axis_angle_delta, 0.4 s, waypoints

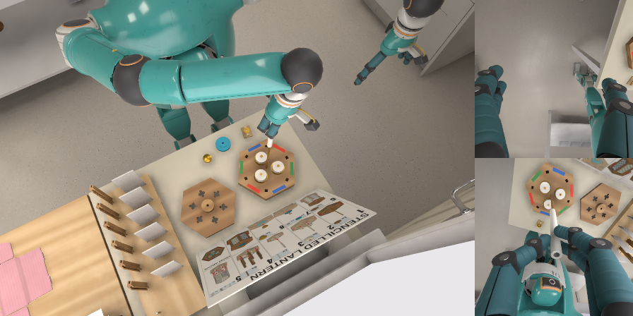R 444 77 1164, -11 -9 -99, 39 -92 4, 2, tips 0 -11 145, 12 8 146, -12 8 146. L 416 433 1107, 0 0 -100, 0 -100 0, 126, tips 0 75 145, 12 -74 147, -12 -74 147. Base. Camera 733 -149 1885, -33 15 -93, 47 88 -3

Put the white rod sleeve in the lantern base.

right position: 0.0 0.0 -3.8; gripper: 0.0; thumb: 0.0 0.4 -0.1; index: 0.0 -0.3 -0.1; middle: 0.0 -0.3 -0.2
left position: 0.0 0.0 0.0; rotation: -0.67 -0.70 0.25 0.3
base: 0.0 0.0 0.0
